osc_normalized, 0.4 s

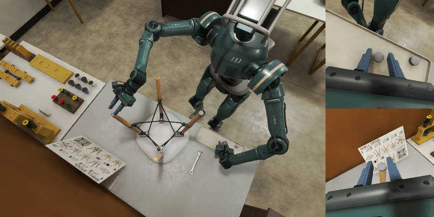R 733 -126 1213, 85 5 -52, 6 -100 1, 33. L 261 312 749, -56 -44 -71, -62 78 1, 38. Base. Camera 702 325 2003, -19 -36 -91, -81 59 -6

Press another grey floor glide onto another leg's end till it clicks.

[0.000, 0.000, 0.000, 0.000, 0.000, 0.000, 0.40, -0.007, -0.006, -0.043, 0.000, 0.000, 0.000, 0.31, 0.000, 0.000, 0.000]
